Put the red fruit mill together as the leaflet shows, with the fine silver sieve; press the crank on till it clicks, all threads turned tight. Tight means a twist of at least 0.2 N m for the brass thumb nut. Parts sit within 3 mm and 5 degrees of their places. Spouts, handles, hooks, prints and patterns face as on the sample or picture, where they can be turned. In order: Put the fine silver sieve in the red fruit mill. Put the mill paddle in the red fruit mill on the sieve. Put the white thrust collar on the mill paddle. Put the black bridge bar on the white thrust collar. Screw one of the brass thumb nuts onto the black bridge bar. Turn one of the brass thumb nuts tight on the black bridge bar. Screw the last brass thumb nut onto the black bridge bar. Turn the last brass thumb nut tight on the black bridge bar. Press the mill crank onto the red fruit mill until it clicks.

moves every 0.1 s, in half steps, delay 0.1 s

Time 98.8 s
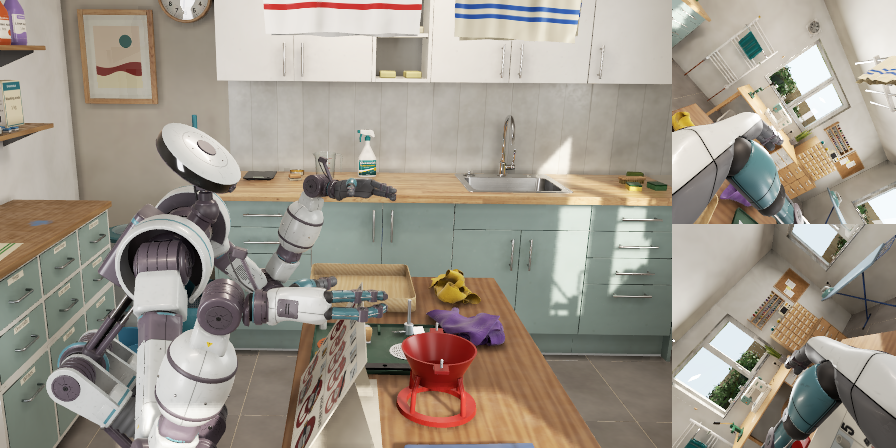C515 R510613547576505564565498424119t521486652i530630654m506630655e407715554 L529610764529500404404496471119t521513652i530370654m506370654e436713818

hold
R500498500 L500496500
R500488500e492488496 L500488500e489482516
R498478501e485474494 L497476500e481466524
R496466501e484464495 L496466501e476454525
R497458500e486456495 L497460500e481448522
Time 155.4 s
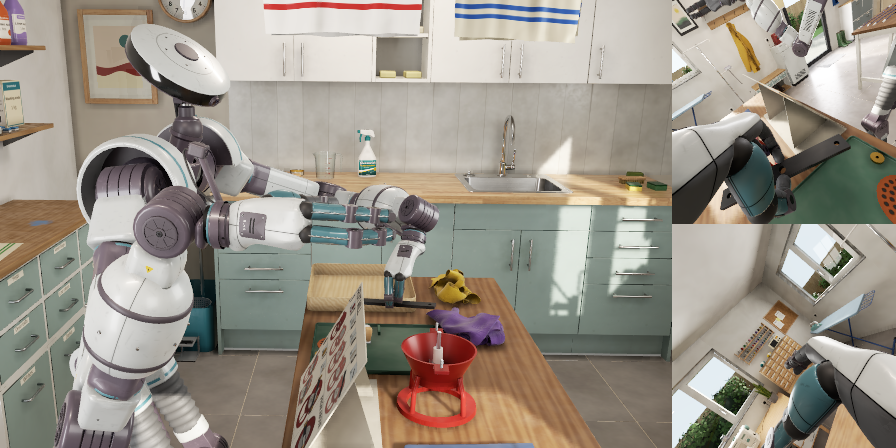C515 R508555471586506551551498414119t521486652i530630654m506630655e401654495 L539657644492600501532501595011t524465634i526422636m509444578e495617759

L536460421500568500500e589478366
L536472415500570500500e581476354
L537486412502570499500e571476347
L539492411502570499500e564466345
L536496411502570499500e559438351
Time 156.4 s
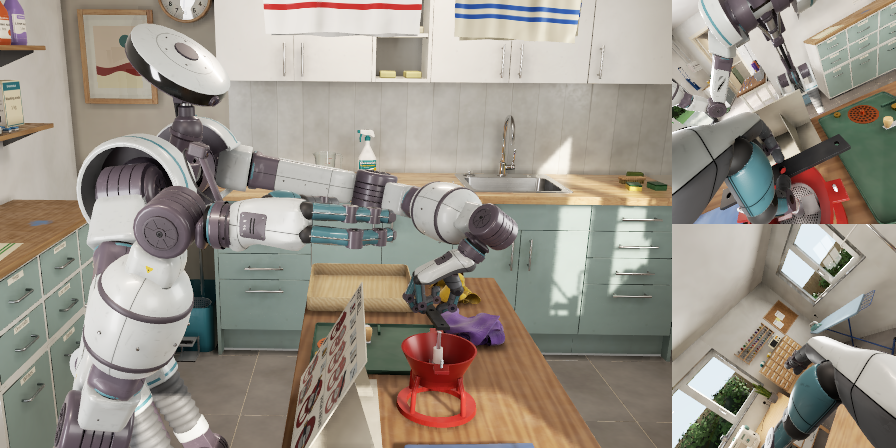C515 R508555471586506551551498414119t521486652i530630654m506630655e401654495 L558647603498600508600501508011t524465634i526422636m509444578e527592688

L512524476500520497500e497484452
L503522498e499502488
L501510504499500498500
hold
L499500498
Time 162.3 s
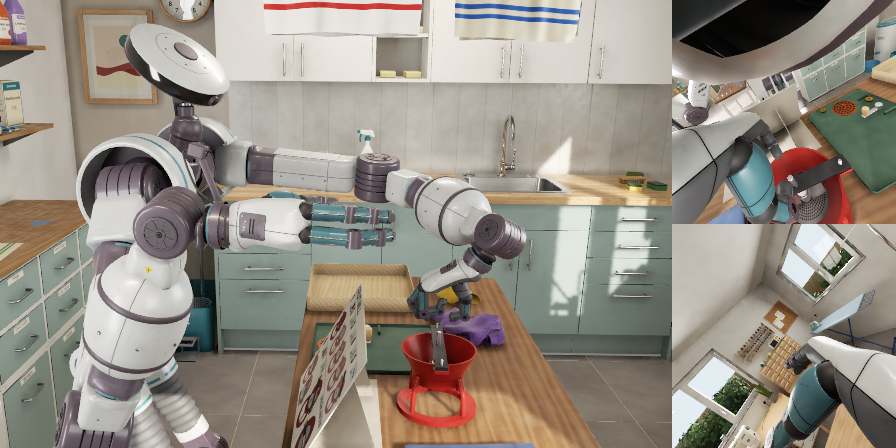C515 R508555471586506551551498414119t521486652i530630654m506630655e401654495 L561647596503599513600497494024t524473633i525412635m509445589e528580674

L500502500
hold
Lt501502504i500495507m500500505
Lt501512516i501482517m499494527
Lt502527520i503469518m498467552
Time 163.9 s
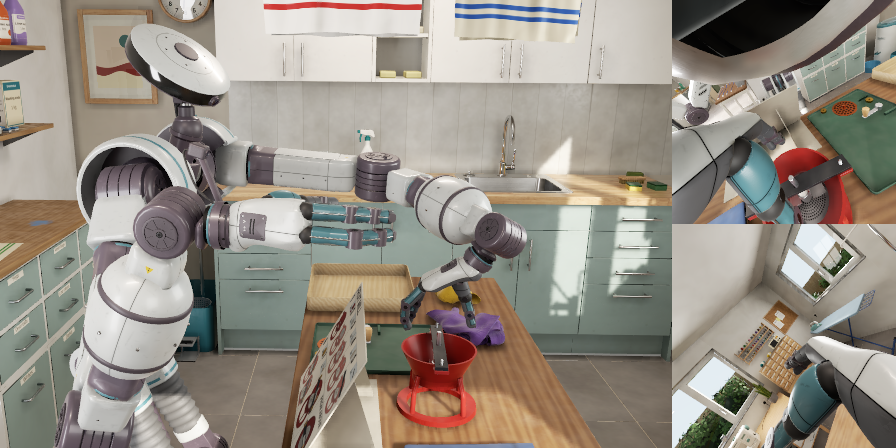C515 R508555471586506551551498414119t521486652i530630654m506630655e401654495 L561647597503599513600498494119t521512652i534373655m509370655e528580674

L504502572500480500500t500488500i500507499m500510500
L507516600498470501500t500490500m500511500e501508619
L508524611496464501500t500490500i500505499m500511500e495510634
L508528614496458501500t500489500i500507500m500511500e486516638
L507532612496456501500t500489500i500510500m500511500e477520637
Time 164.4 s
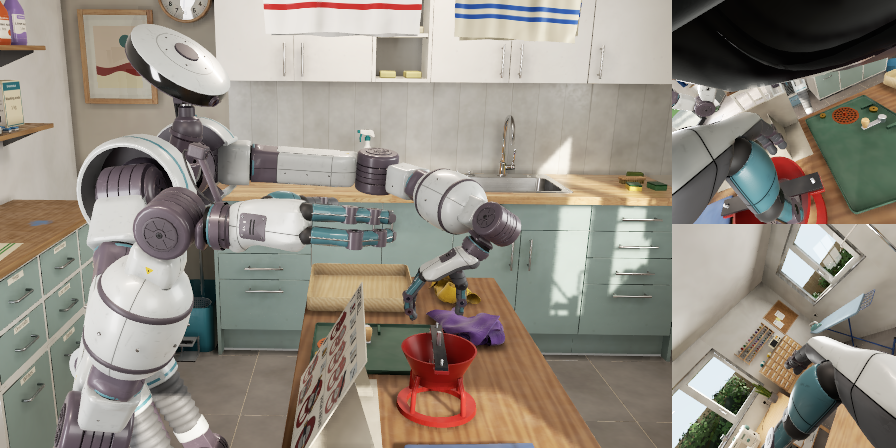C515 R508555471586506551551498414119t521486652i530630654m506630655e401655495 L562647615501599513599497512088t521493653i533385655m509385655e528580697

L503534610496454501500t500490500i500511500m500511500e469520636
L498538611496452501500t500491500i500510500m500511500e460520637
L486540608496450501500t500492500i500510500m500511500e451520639
L472546603497450500500t500492500i500510500m500511500e440522637
L450548590496448498500t500492500i500511500m500511500e429520638
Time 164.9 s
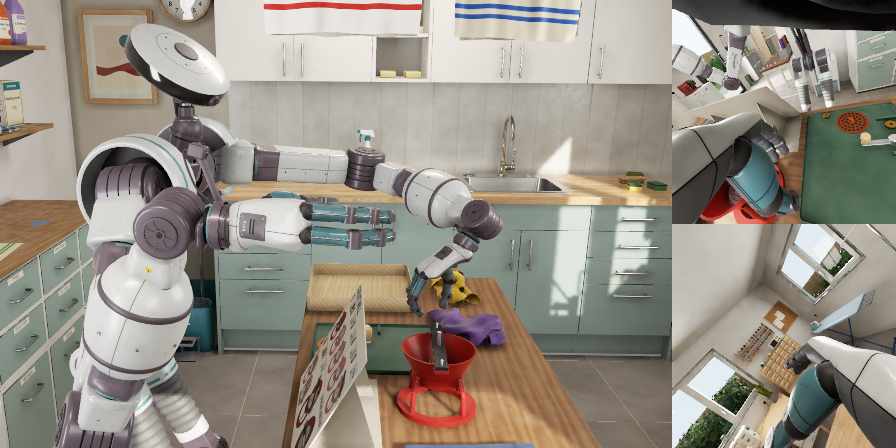C515 R508555471586506551551498414119t521486652i530630654m506630655e401654495 L562657643497600509586498552056t521478653i533401655m509402655e520585732

L432546573496448498500t500492500i500511500m500506500e418516634
L412550553496448498500t500498500i500506500m500506500e415516624
L404546535496448498500t500497500i500505500m500504500e414512612
L396544518496448498500t500497499i500503499m500503499e416508598
L391542504496450498500t501487497i500507498m500506498e420504583
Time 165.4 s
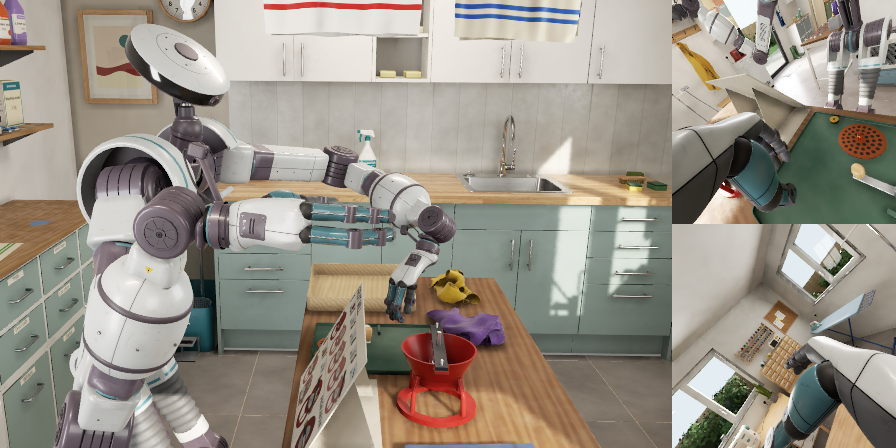C515 R508555471586506551551498414119t521486652i530630654m506630655e401655495 L544669660496600504553498585035t521470653i533414655m509415655e500589765

L390540493496452498500t500499500i500501500m500501500e426502568
L390536487498452497500t500495499i500503500m500503499e435502556
L390536483498454497500t499505501i500497501m500498501e442506546
L388536481498456497500e449508538
L400530483498458497500
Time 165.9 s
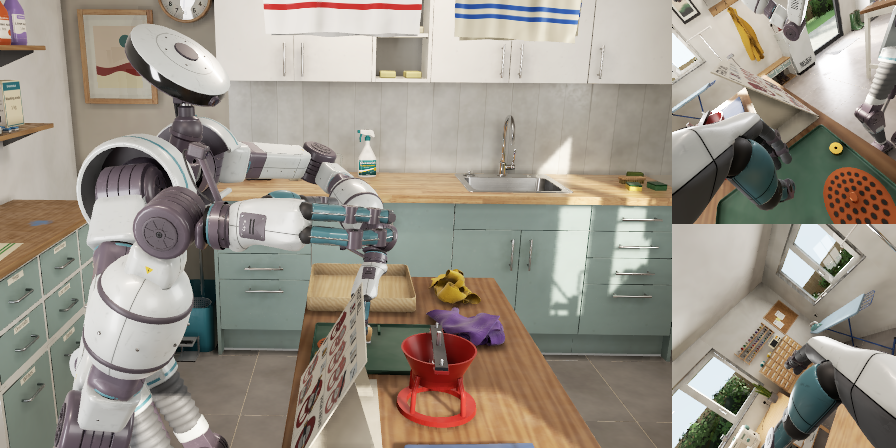C515 R508555471586506551551498414119t521486652i530630654m506630655e401655495 L516680659498600502512499599025t522464652i533419654m509418654e482589782

L411530484499460498500
L435522486499468498500
L458512491499476498500
L482506496
hold
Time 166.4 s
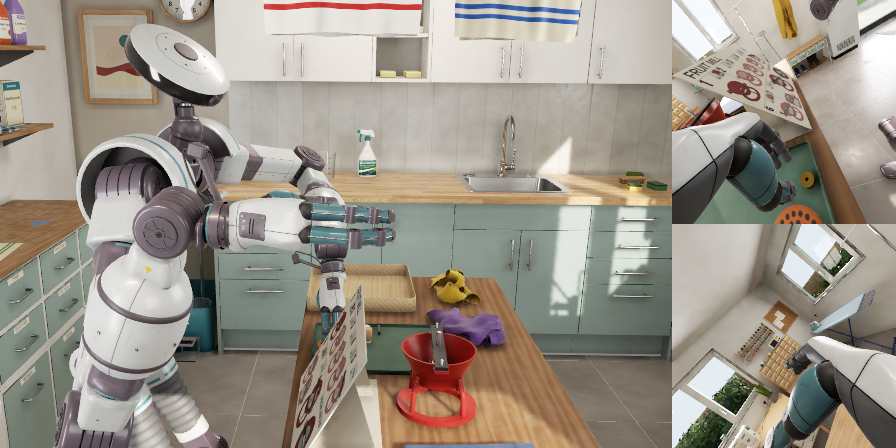C515 R508555471586506551551498414119t521486652i530630654m506630655e401654495 L496685655499600500481500598030t521467653i533416655m509417654e472595787

L500502500498500501500
L500500500
hold
L498500501
L491510502
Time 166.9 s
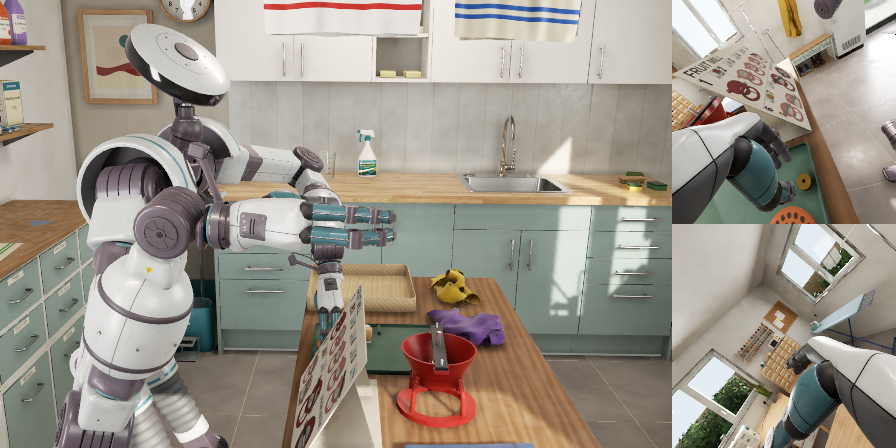C515 R508555471586506551551498414119t521486652i530630654m506630655e401654495 L496686655499600499479501598030t521467653i533416655m509417654e472595787

L482522506
L478536507
L480544507
L488538504
L497526502
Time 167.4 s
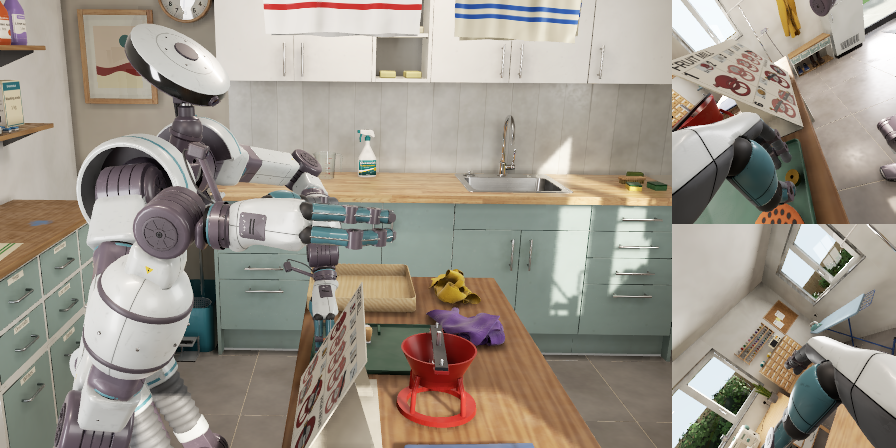C515 R508555471586506551551498414119t521486652i530630654m506630655e401654495 L492692656499600499479501598030t521467653i533416655m509417654e470598788

hold
hold
hold
L499502498t500499500i500502500m500502500
Lt500495500i500505500m500505500
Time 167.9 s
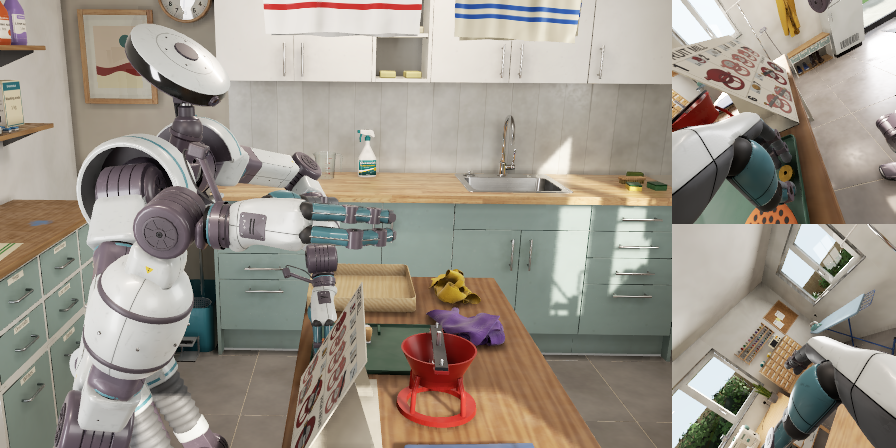C515 R508555471586506551551498414119t521486652i530630654m506630655e401654495 L491696657499600499479501598030t521467653i533416655m509417655e470600787

L500504500i500505500m500505500
Li500505500m500505500
L500502500t500497500i500505500m500505500
Lt500502500i500503500m500505500
Lt501496499i500502499m500501499
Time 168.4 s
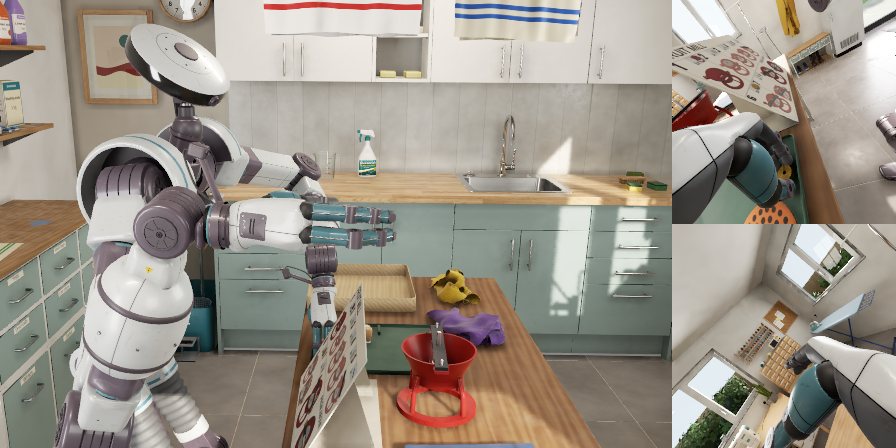C515 R508555471586506551551498414119t521486652i530630654m506630655e401654495 L491696656499600499479501598020t521464653i534423655m509424655e470600787

Lt501490497i499503498m500502498
L500498500t501485496i499505498m500504497
L502490499
L502476499502498499500t501488497i499507498
L512454499502496499500m499505498e502476506
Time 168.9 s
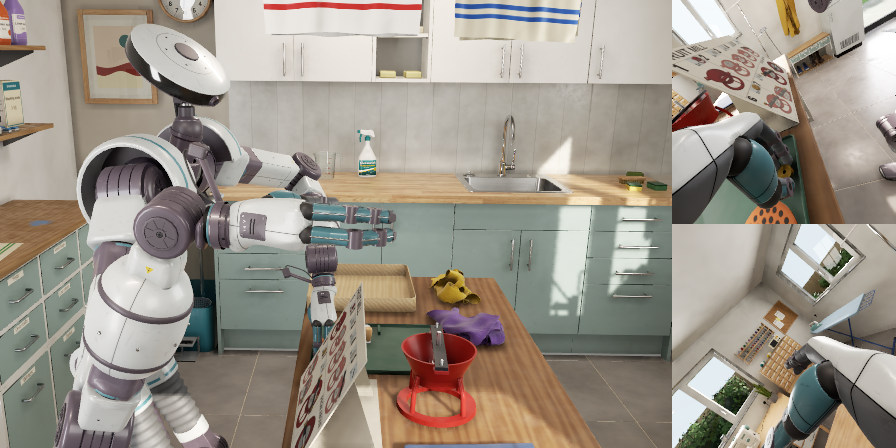C515 R508555471586506551551498414119t521486652i530630654m506630655e401654495 L491695656499600499479500598018t522461652i533423654m509424654e470600787

L526436498500490500500e502468506
L551430494500480500500e507472502
L575434494500470500500e512482496
L591442492500462500500e520490490
L600448490502458499500
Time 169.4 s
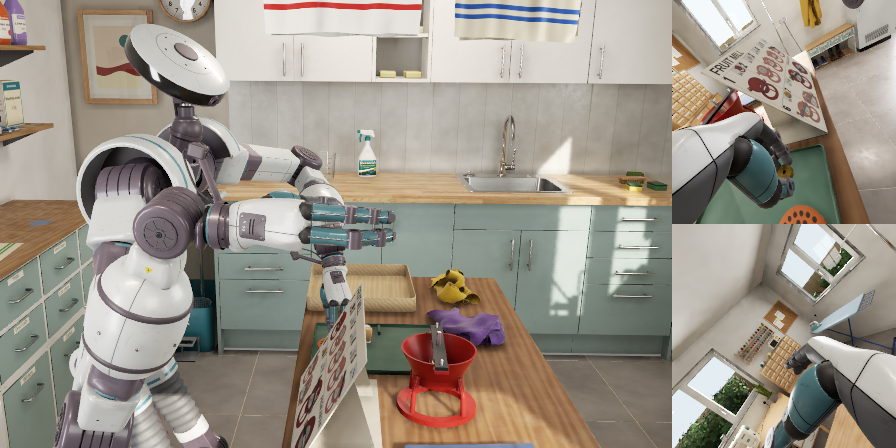C515 R508555471586506551551498414119t521486652i530630654m506630655e401655495 L501681655499600500466500594017t522461652i533423654m508424654e471594788

L602454489502458499500
L602456489502456499500
L604460489500454500500e540502470
L603462488500452497500e545502464
L603460481500450497500e554504455
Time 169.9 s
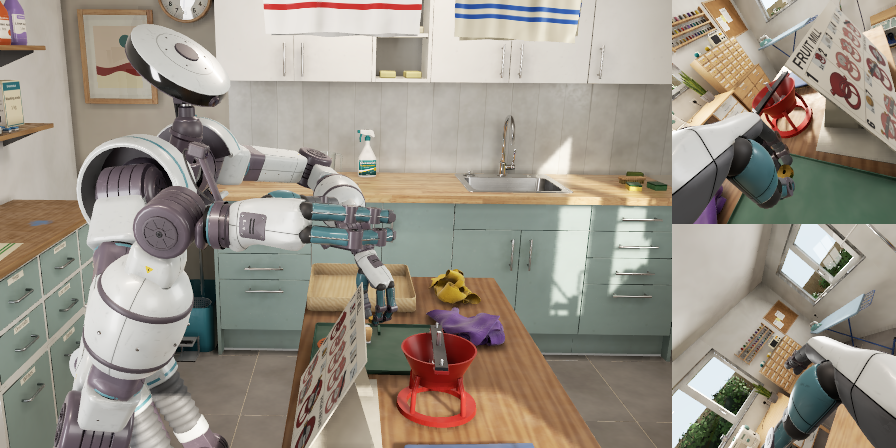C515 R508555471586506551551498414119t521486652i530630654m506630655e401654495 L530668653498600500430499572017t522461652i533423654m508424654e479594782

L600460473500450497500e561508444
L594458462500448497500e570510433
L588454451503448498500e577508420
L576452435502448499500e584508402
L565452424502448499500e587504390
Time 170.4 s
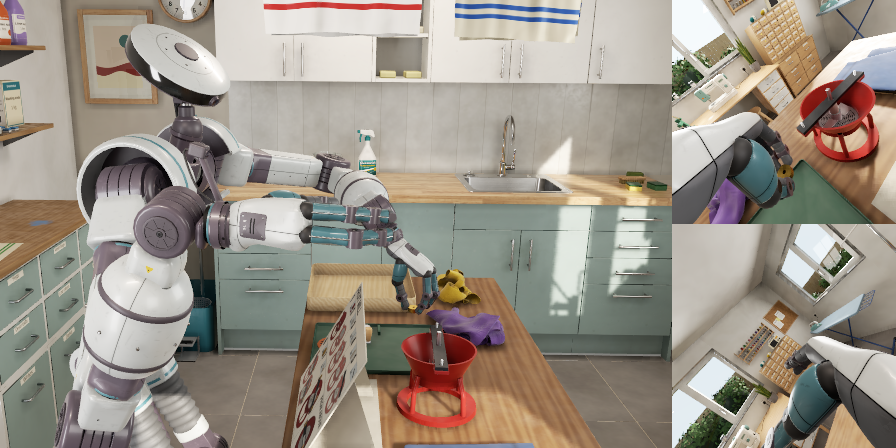C515 R508555471586506551551498414119t521486652i530630654m506630655e401654495 L554656644499600499406499534017t522461652i533423654m508424654e495595768

L550454413502446496500t500489497e587504375
L537454405503446498500e583502363
L522454399503448498500e575498354
L509460396503448498500e566498348
L498462394503448498500e557494342
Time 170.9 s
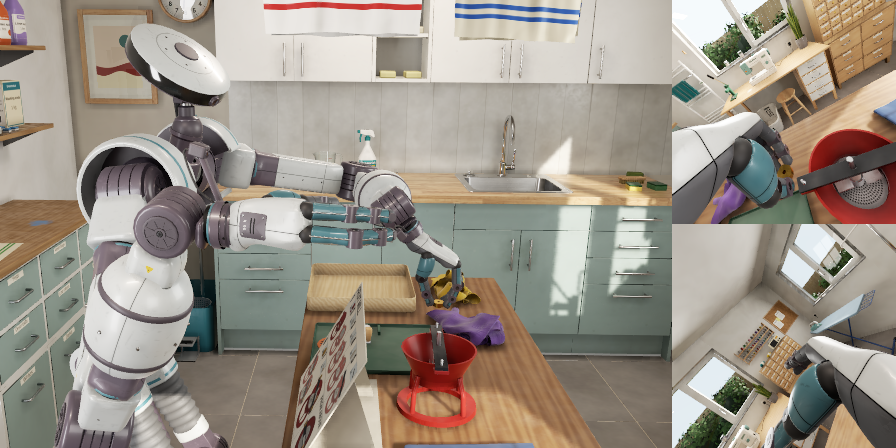C515 R508555471586506551551498414119t521486652i530630654m506630655e401654495 L564644621500600499401499487017t521461652i533423654m508424654e516596737

L491462392502450499500e551460342
L486468388502450499500e543426343
L486470388502452499500e531404342
L485478389503454500500e519406341
L486492391503454500500e505416344
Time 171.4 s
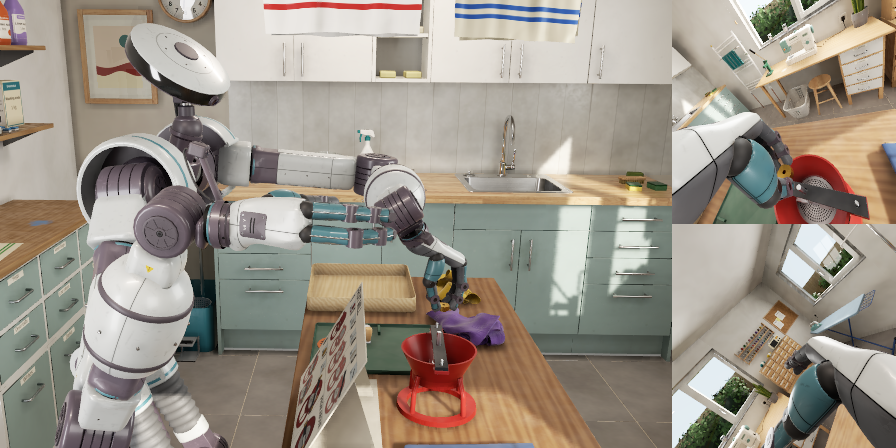C515 R508555471586506551551498414119t521486652i530630654m506630655e401654495 L562636594501600500416500445017t521461652i533423654m508424654e528583697

L488514397502456499500e492432349
L489536408500458497500e483464363
L493560440500460500500e482514399
L495576474500464500500e486550438
L502562496499472498500
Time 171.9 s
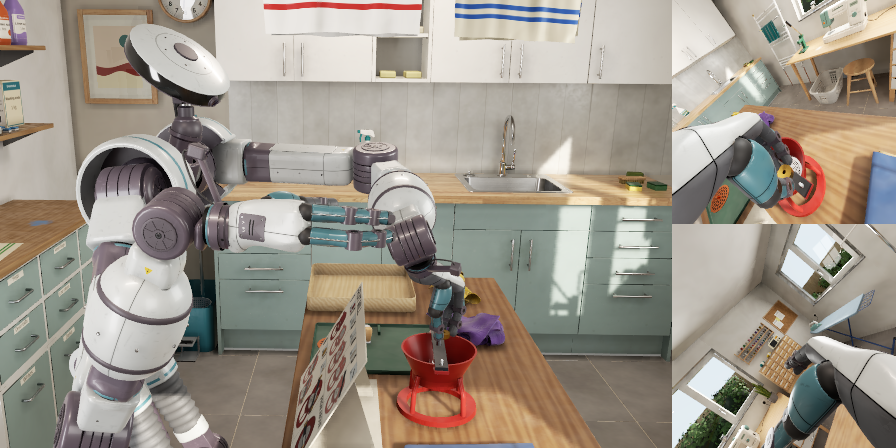C515 R508556471586506551551498414119t521486652i530630654m506630655e401654495 L560644572501600501443501418017t521461652i533423654m508424654e526572662

L501542502499480498500
L500520503
L497506500
hold
hold
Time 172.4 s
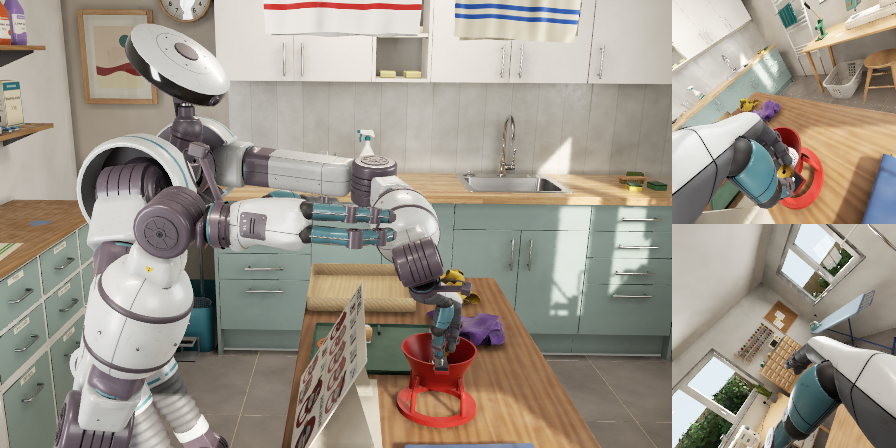C515 R508555471586506551551498414119t521486652i530630654m506630655e401654495 L560652572501600501453501412017t521461652i533423654m508424654e525580657

hold
L500504503
L498508501497500500500
L498510501
L500508500
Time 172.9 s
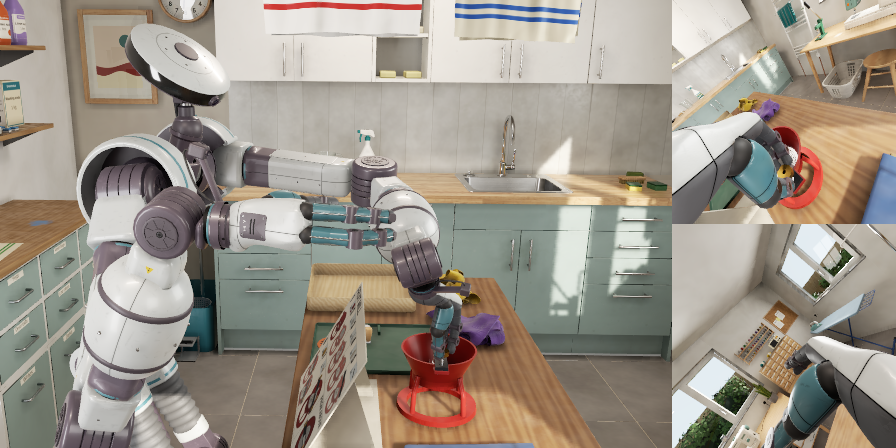C515 R508555471586506551551498414119t521486652i530630654m506630655e401654495 L560653572502600499453500412017t521461652i533423654m508424654e525580658

L500508500t499489497m500504499
L500510500
L500510500
L500510500
L498510501
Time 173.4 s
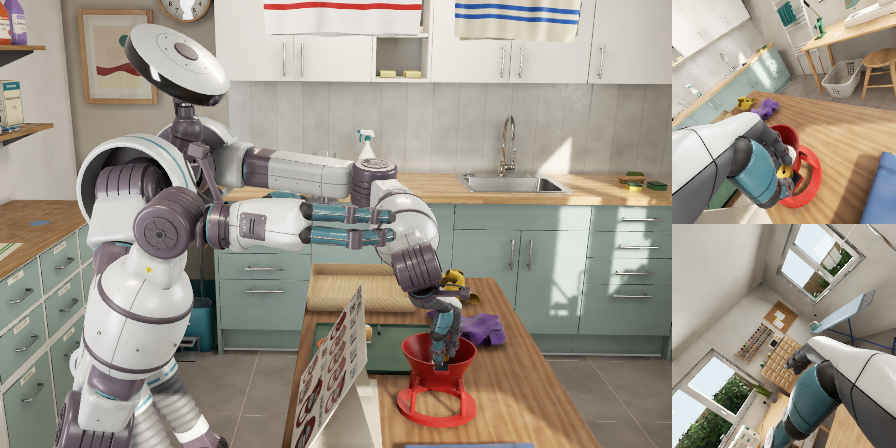C515 R508555471586506551551498414119t521486652i530630654m506630655e401654495 L560655572502600499453500412017t520461652i533423654m509423654e525582658

L498510501
hold
hold
L500502500501518502500
L500502500502542503500t501490497e508504531
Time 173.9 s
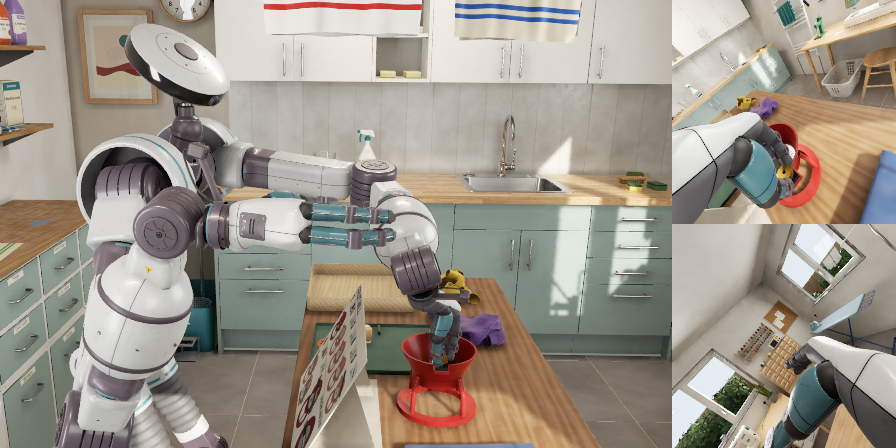C515 R508555471586506551551498414119t521486652i530630654m506630655e401654495 L560657572502600499452500412017t520461652i533423654m509424654e525583658

L501500502500574503500
L501500502498600501500t501491498
L501498502497614500500e516458605
L498500501497616500500i499505499
L500500500497616500500e508466614
